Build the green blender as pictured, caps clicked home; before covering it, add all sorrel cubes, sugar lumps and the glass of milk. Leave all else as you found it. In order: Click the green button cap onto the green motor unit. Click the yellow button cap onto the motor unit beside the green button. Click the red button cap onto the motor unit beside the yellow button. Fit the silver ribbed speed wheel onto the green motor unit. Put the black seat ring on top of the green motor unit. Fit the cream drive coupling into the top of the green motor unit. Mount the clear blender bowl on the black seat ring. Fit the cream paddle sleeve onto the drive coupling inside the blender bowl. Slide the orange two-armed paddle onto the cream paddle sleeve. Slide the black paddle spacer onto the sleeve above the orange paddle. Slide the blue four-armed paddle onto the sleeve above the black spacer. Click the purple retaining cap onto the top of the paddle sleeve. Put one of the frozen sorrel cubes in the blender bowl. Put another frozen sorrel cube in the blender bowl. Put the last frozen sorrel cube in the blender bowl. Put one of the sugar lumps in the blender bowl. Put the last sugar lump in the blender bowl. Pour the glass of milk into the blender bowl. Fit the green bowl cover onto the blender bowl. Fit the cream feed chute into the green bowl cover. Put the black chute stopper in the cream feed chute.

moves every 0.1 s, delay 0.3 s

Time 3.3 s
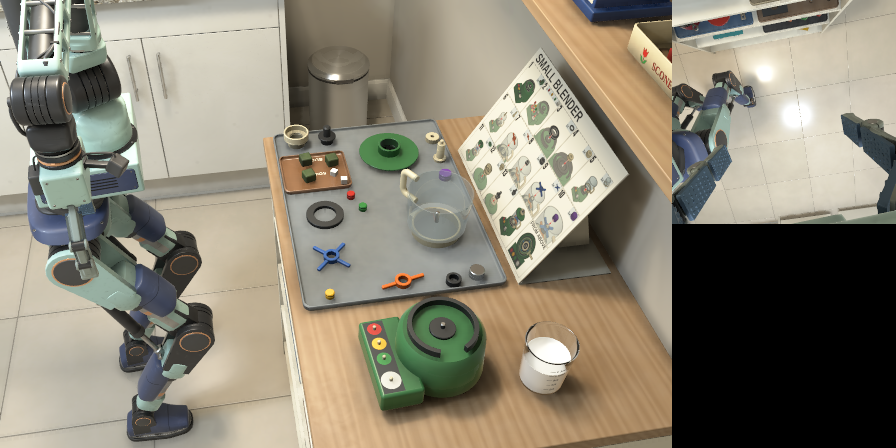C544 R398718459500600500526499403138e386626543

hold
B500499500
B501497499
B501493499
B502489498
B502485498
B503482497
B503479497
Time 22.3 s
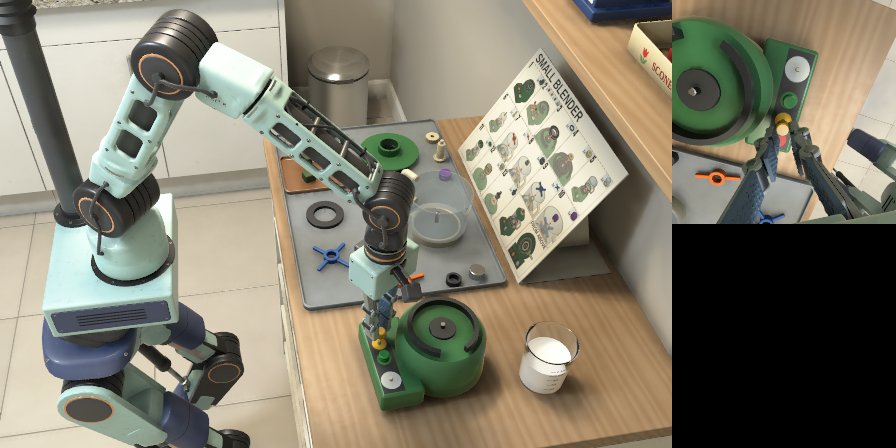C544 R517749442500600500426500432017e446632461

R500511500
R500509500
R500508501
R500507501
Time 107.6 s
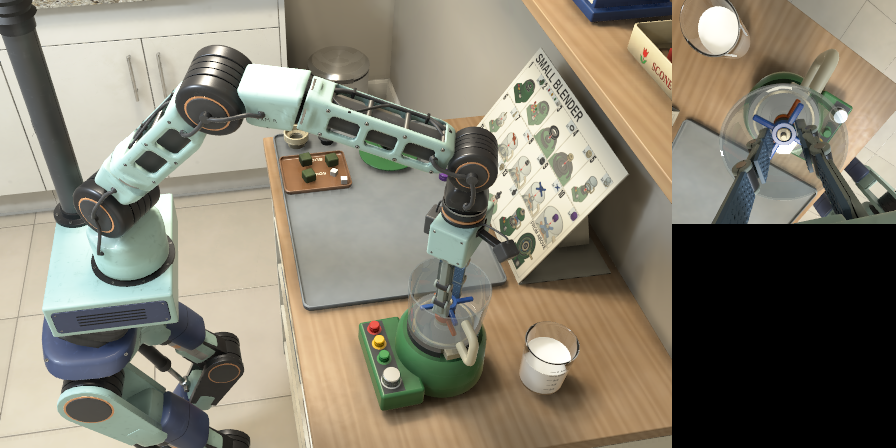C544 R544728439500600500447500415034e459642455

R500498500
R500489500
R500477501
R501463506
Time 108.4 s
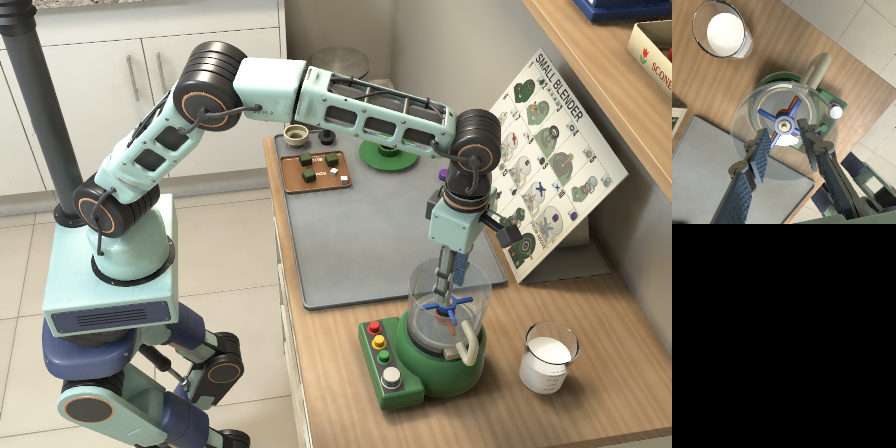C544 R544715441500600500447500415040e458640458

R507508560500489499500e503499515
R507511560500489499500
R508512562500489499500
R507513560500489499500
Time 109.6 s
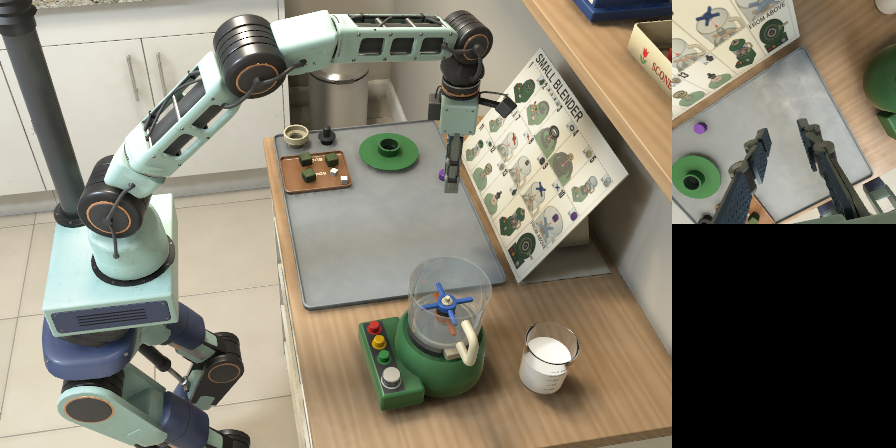C544 R553725515505600499491500400040e470648484

R507526554501490499500
R507527553501490498500
R506527552501490498500
R505527544501492498500
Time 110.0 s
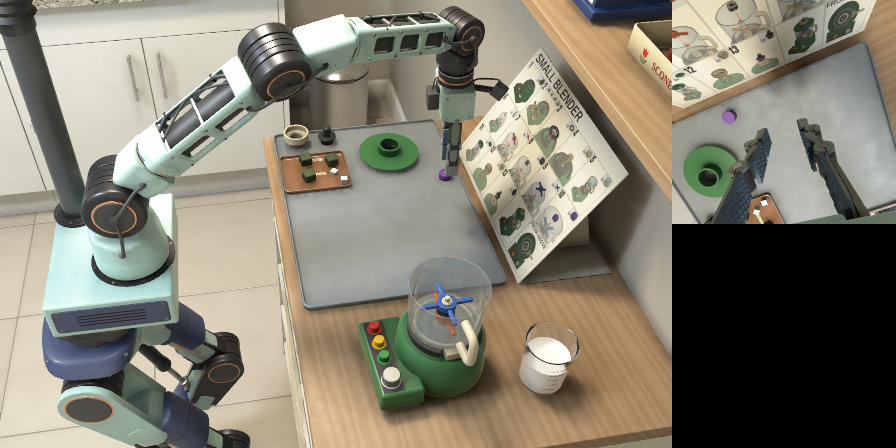C544 R556736539506600500507500400040e478659497

R504527532500494499500
R503526518
R501524507501499499500
R500517501
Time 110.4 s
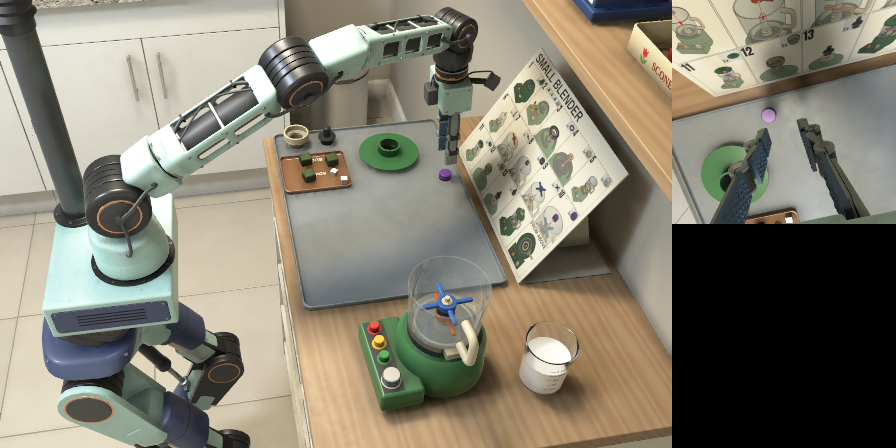C544 R559748560508600501520500402040e482673510

R500508499
R500503500
R501501500
hold
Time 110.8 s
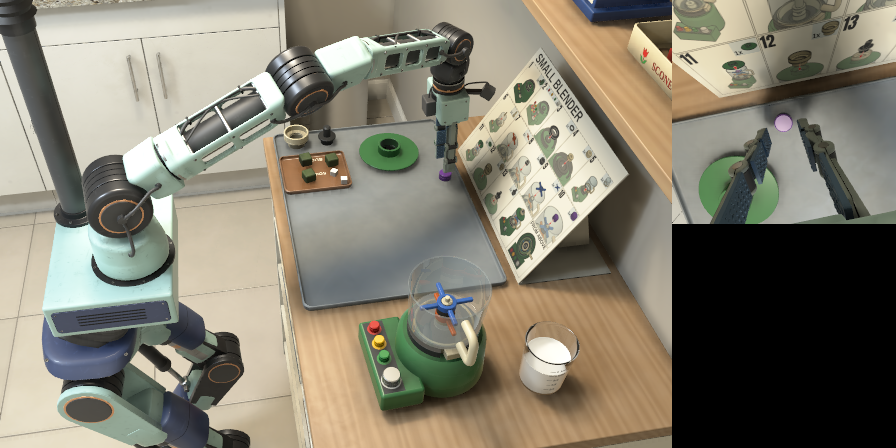C544 R559757563508600502522500403040e483675510

hold
R501506500
R503512500
R503517500
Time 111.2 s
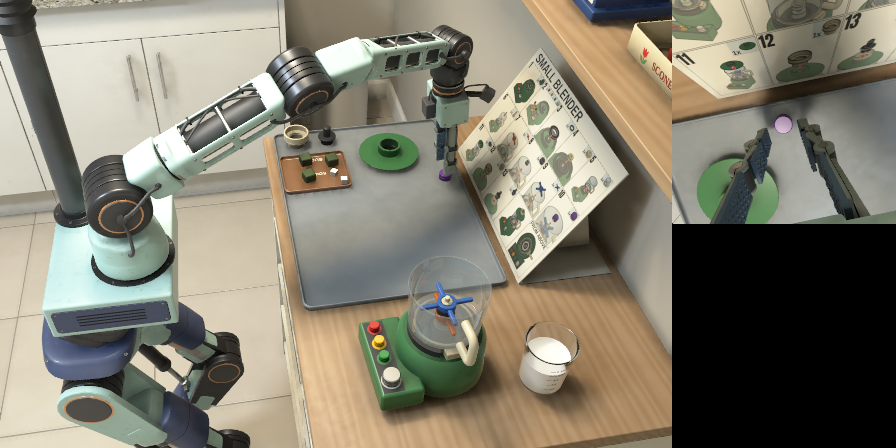C544 R559757563509600502522500402040e483676510

R502517501
R501513501
R501508501
R500504500
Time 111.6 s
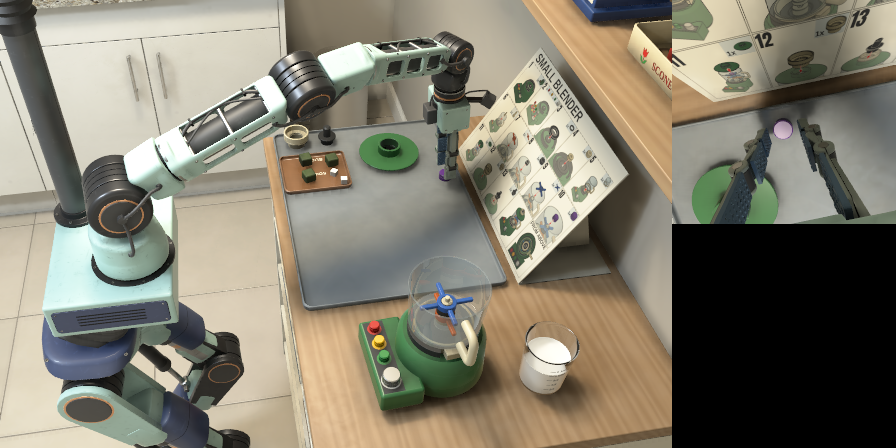C544 R560763563508600502522500402040e485679511

hold
hold
R500500500500500500460
R500500500
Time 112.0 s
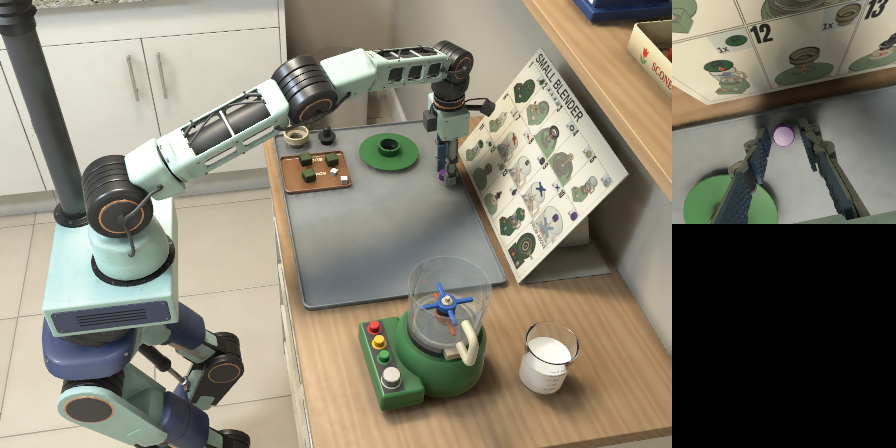C544 R561766563508600502522500402040e485680511

hold
hold
hold
hold
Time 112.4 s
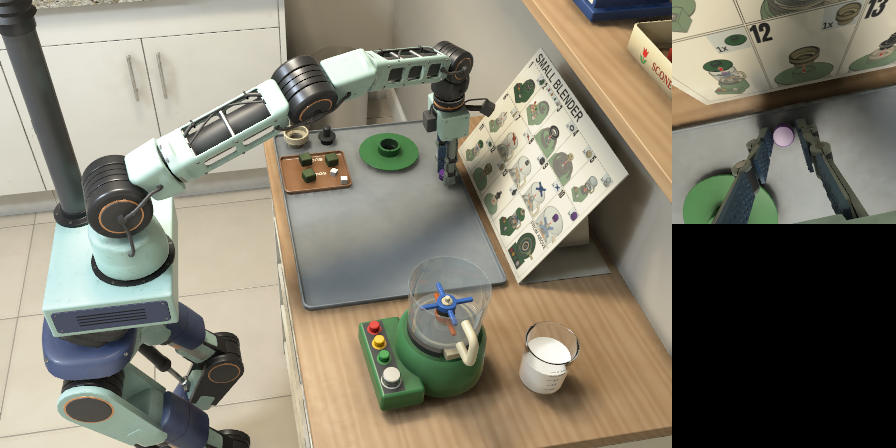C544 R561766563508600502522500402028e485680511

hold
hold
R499492495
R498483487
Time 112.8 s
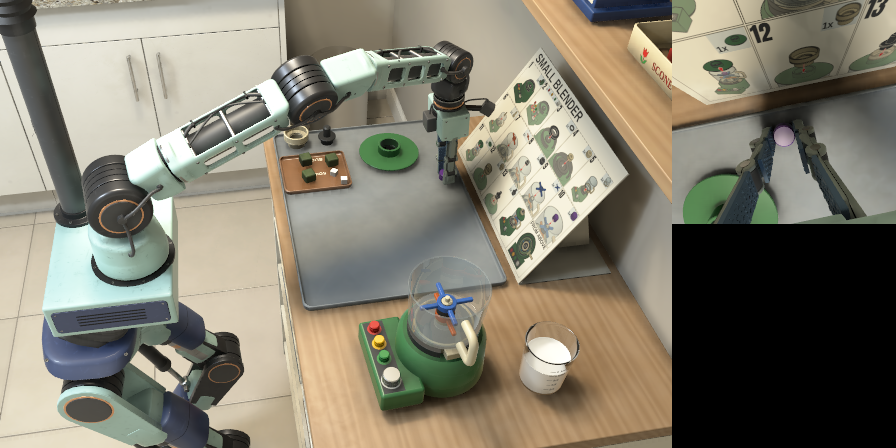C544 R561766563508600502522500402027e485680511

R497474473
R495471461e494466467
R494468453
R493467449
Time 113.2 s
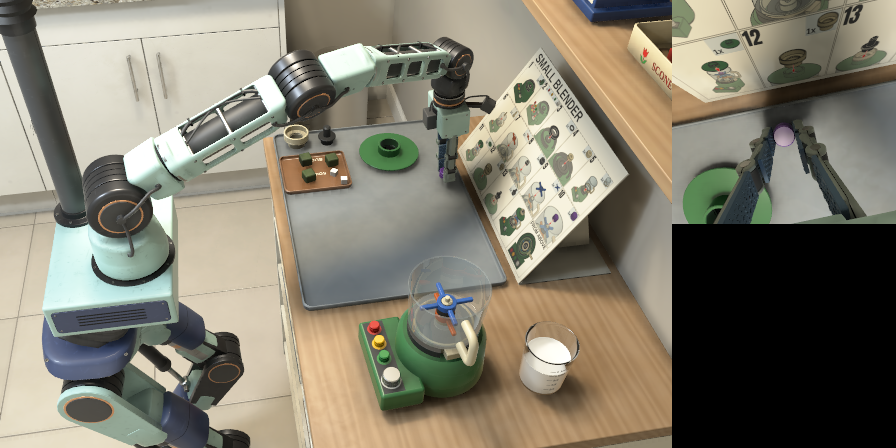C544 R560759557509600502522500402027e483673506

R493468449
R493469449
R493469448
R493469448
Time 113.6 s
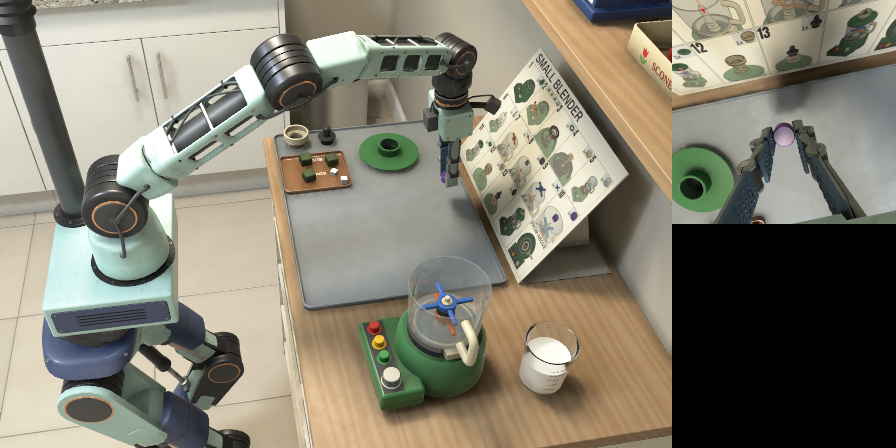C544 R557745536509600502522500403027e477657490

R493471448
R493472448
R493473445e481486474
R493475446
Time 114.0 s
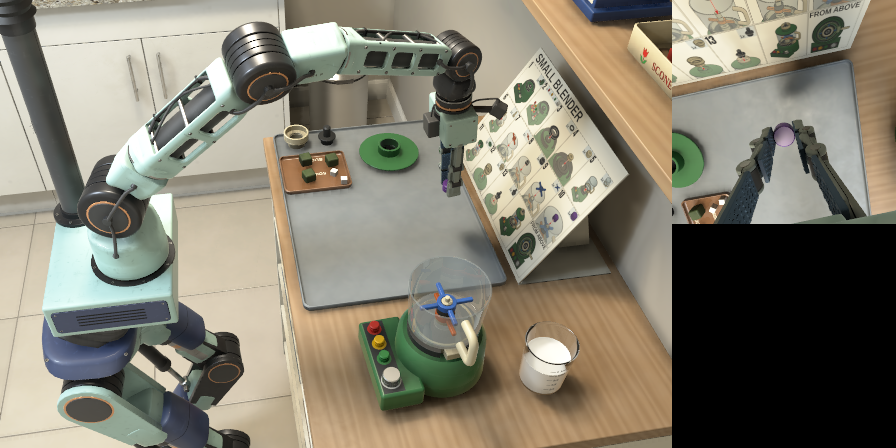C544 R553732513509600502522500403027e468646478

R493477444
R492478445
R492479443
R493481443
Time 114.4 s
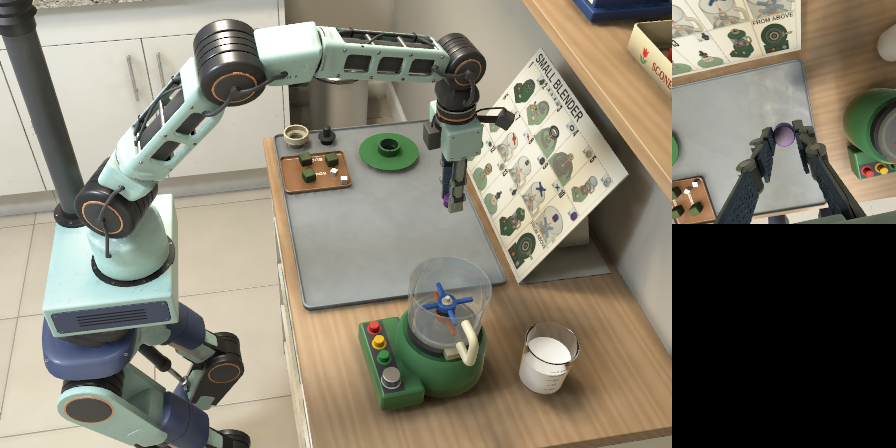C544 R550721489509600502522500403027e460640468

R492482443
R492483443
R493485445
R493490447500500500500
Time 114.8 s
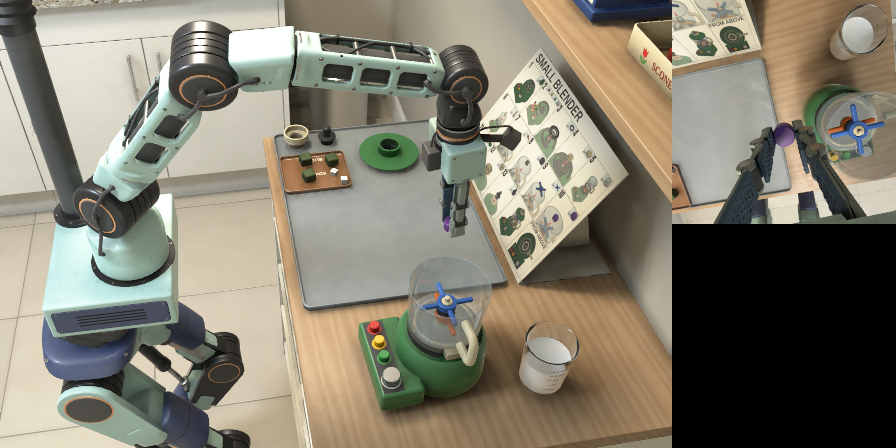C544 R546712464509600502522500403027e453637460

R495504460e497503483
R497517475
R499524489
R499524497
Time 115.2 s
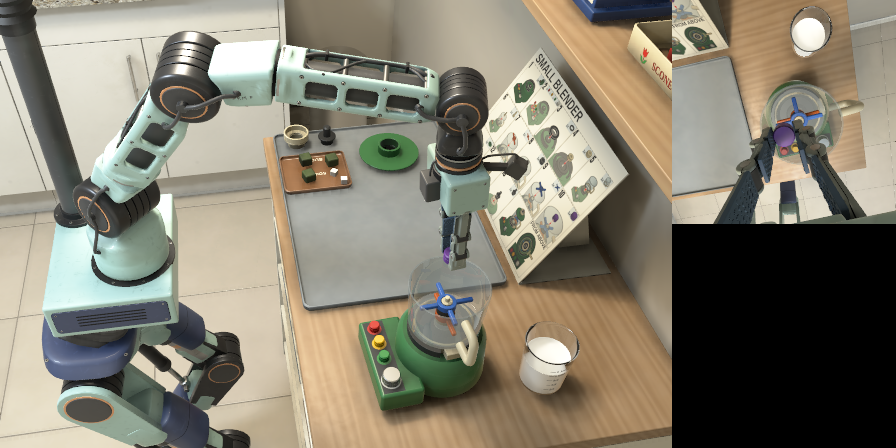C544 R543709442509600502522500403027e451638453

R499518500
R500510500
hold
R500501501
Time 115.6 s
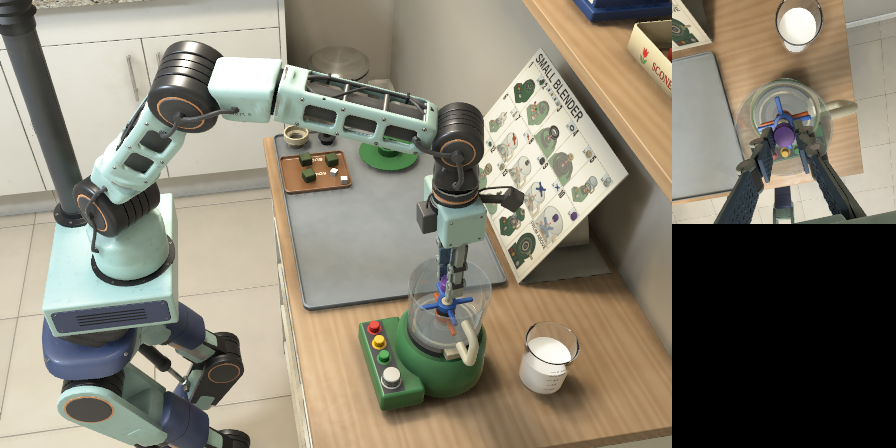C544 R543718439508600502522500403027e451638451

hold
hold
R501504500
R501509501
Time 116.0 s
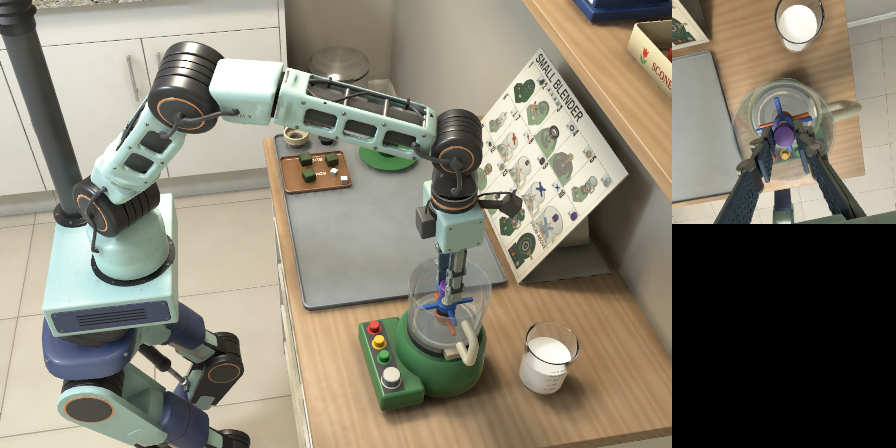C544 R543719439509600502522500403027e451638451

R501510501
R500508500
R500507500
R500508500
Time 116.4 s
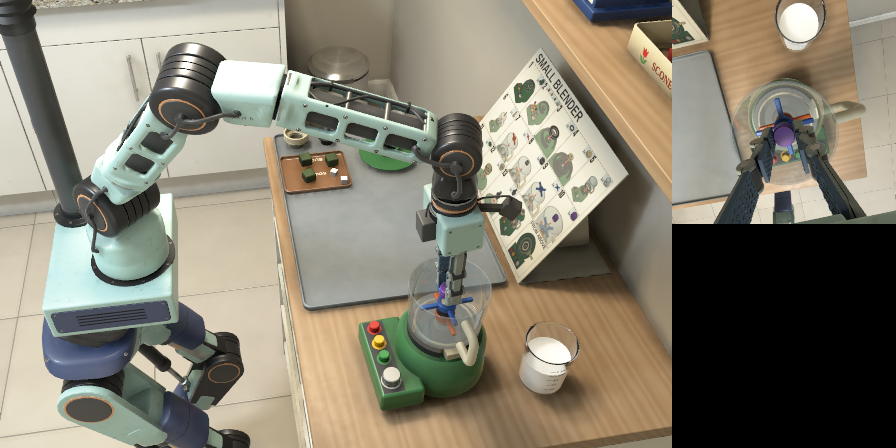C544 R543722440508600502522500403027e452639450

R500508500
R500507500
R500509500
R500511500
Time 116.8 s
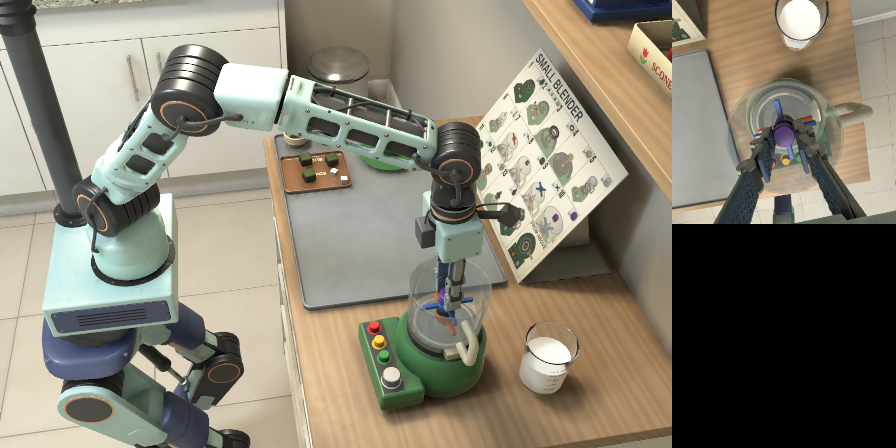C544 R543725440509600502522500403027e452639450

R500514500
R500516500
hold
hold
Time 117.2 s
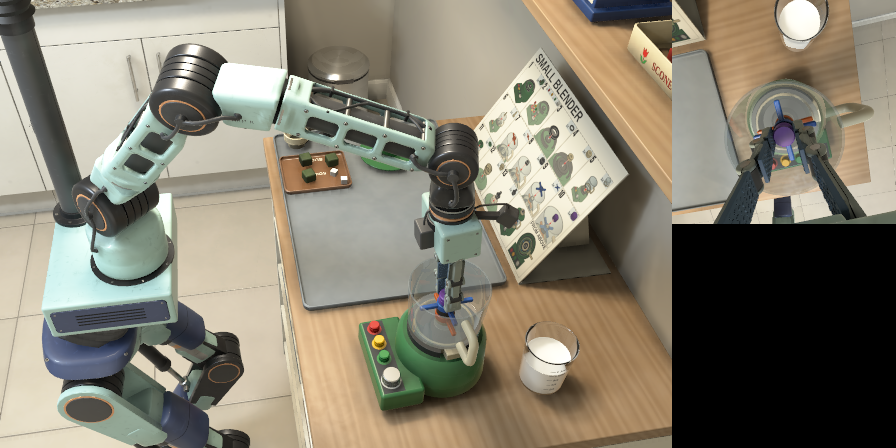C544 R543725440510600501522499403027e452639450

R500510500
R500504500
R500501500
R500500500501500501510
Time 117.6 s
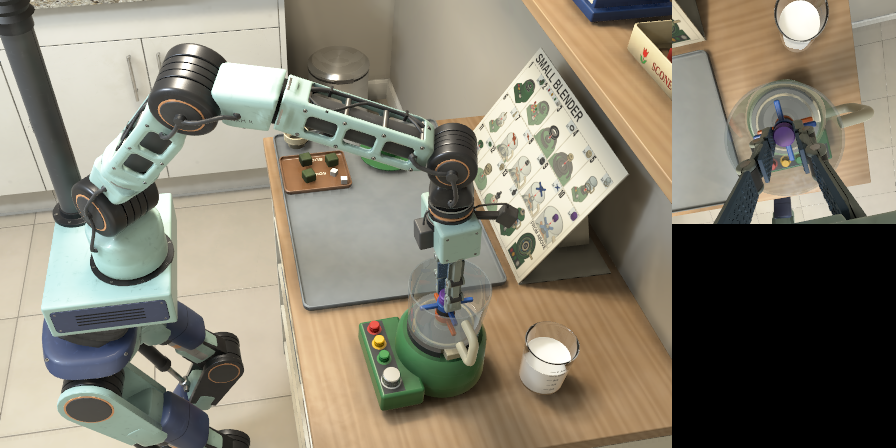C544 R543725440510600501522499403027e452639450

R500499500500500501506
R500499500500500500500
hold
R500498500
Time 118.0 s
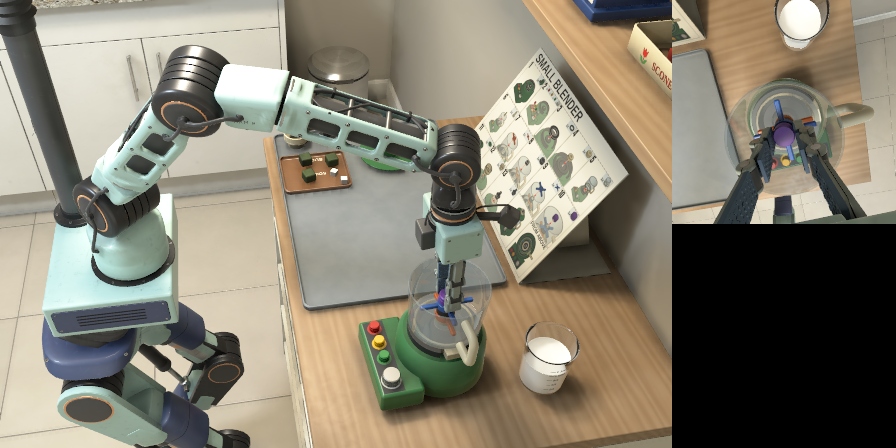C544 R543725439508600502522500403035e453640450

R501489500
R499479503
R494469512
R489465524500499501500
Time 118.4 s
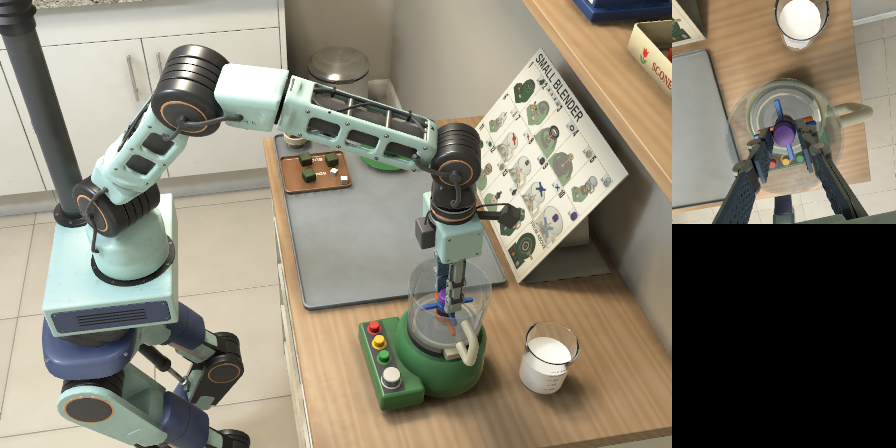C544 R544723440509600502522500403033e452639450

R482474539500498501500
R476490550500497501506
R474498555499497502500e478485520
R474501555500497502500
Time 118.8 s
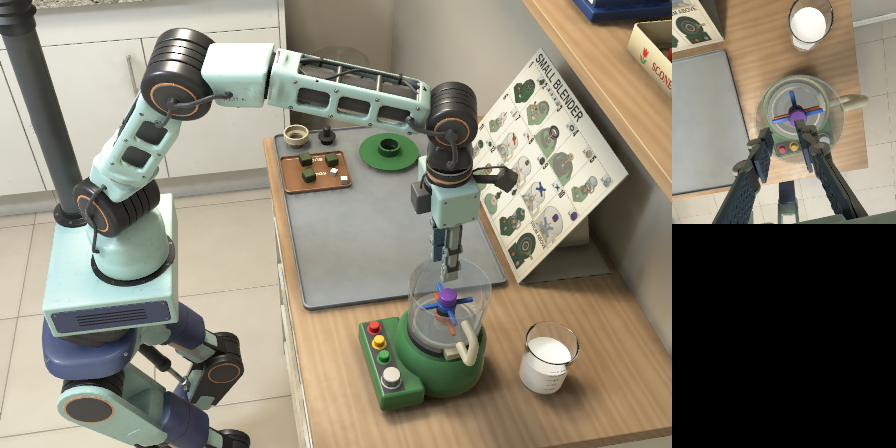C544 R539711450508600502524500403033e446634457

R474503553500497502500
R474504555500497501500
R474507555500497501500
R474511555501497502500
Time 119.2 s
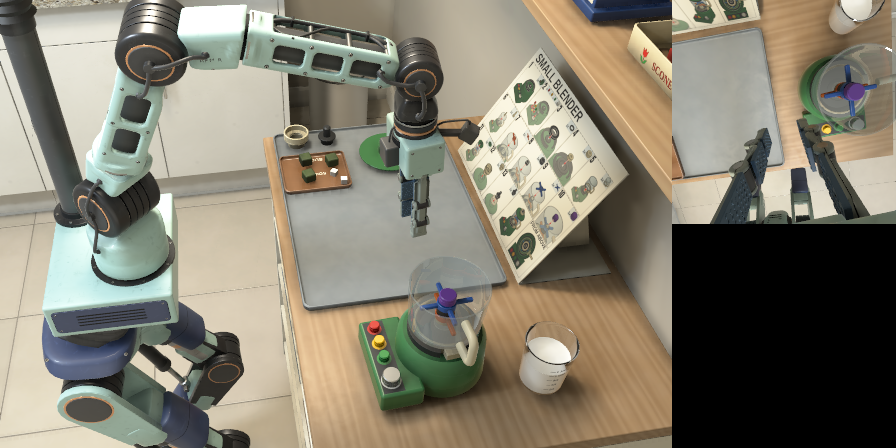C544 R527711474506600501528500404039e437628466

R475514552500497502500
R476517552500497502500
R475520551500497501500
R476523551501497501500
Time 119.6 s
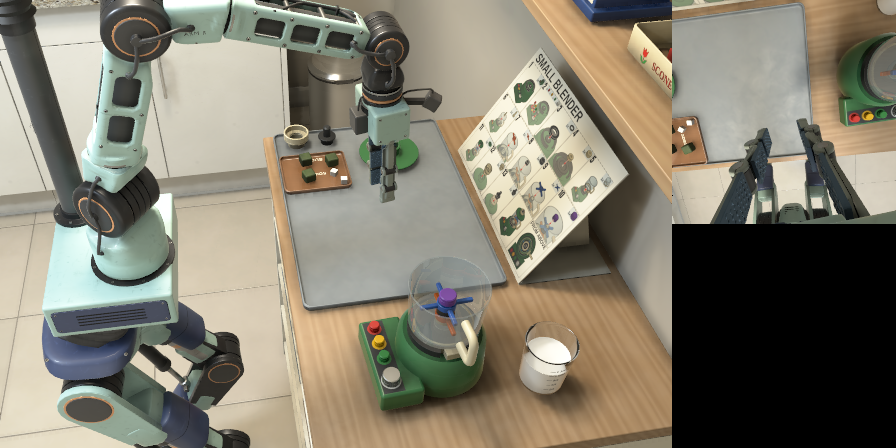C544 R516715497505600501532499405039e431625474

R477525549500497501500
R477528549500497501500
R477530547500497501500e519507506
R477530546501497501500
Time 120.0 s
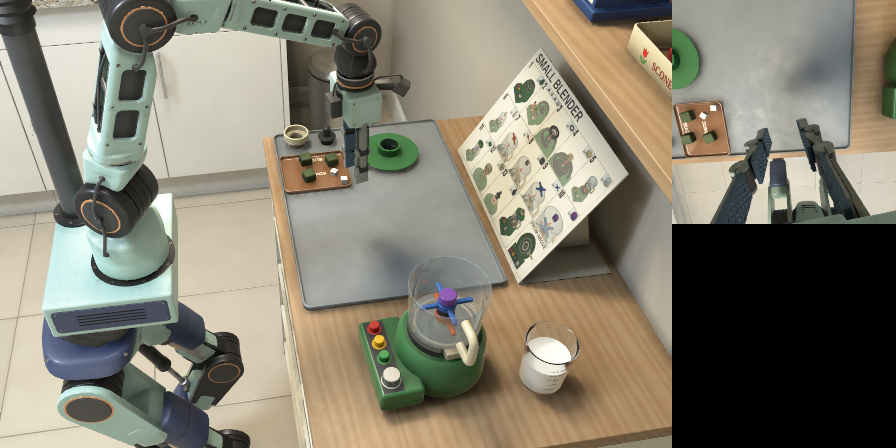C544 R506725520503600500537499407039e433625478

R478532547501498501500
R478531546500498501500
R478531545500497501500
R479529542501497501500
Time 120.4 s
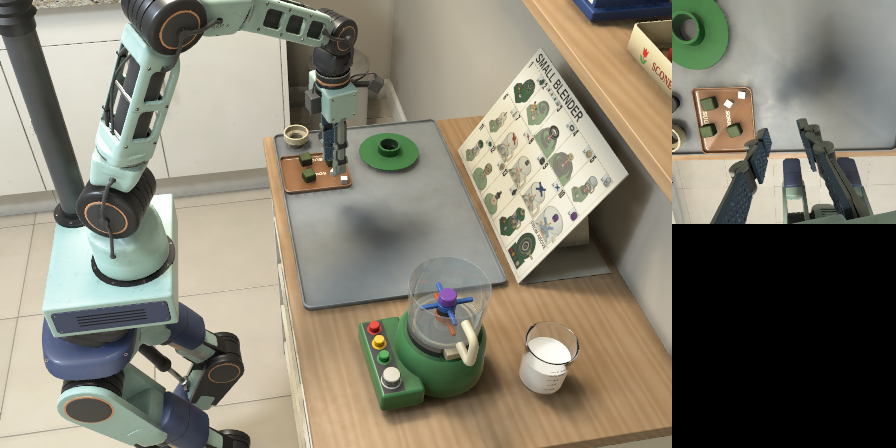C544 R496739541502600500540499408039e442629483

R484524533501498501500
R490518522
R495511511
R498507503
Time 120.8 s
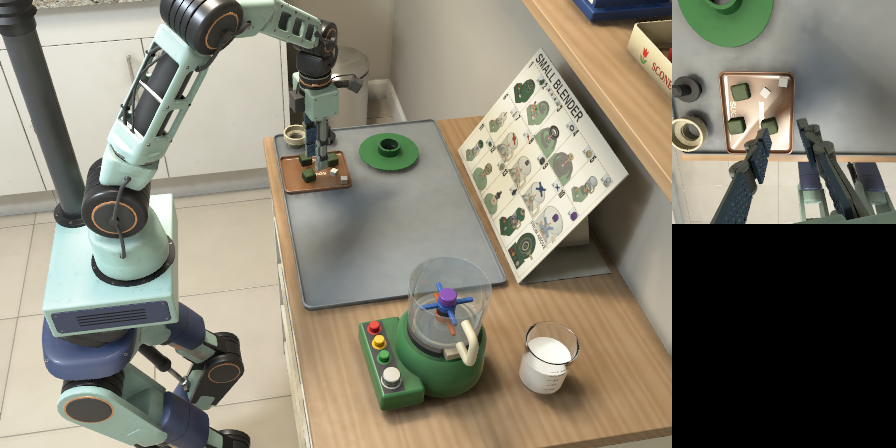C544 R487751558500600500544500410039e452635493

R500503500
hold
hold
hold
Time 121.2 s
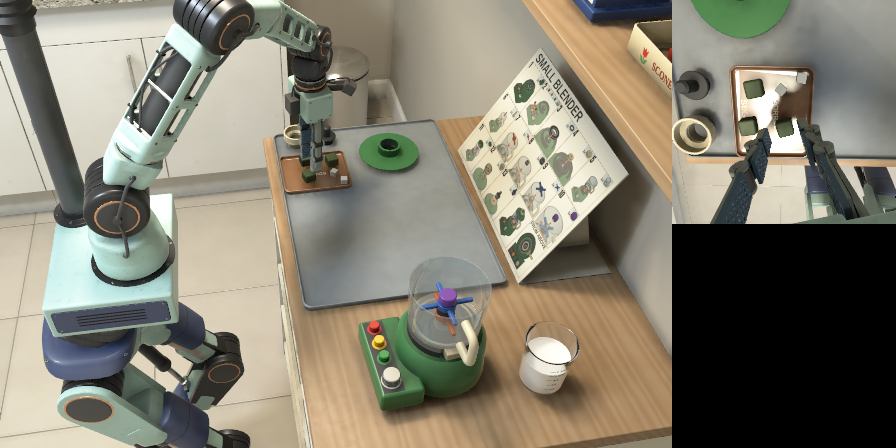C544 R486755561500600500544500410039e454637495

R499506499
R499513499499500500500
R499518500
R499519500
R499515499
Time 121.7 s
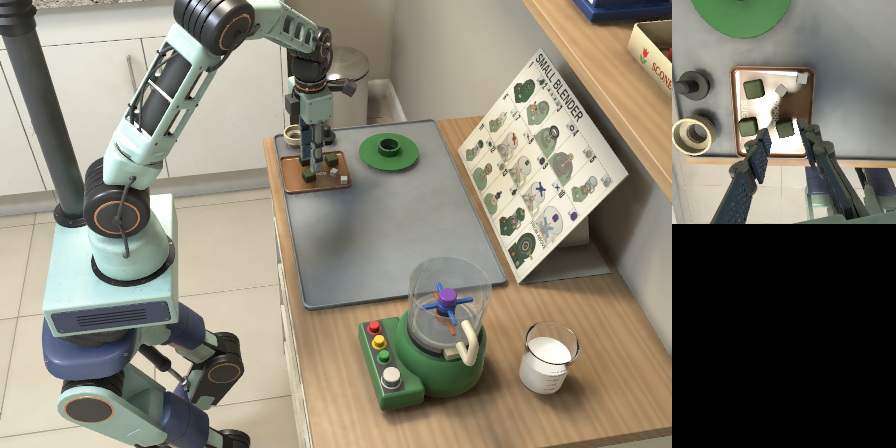C544 R486756561500600500544500410039e455637496

R499509500
R500504500
hold
hold
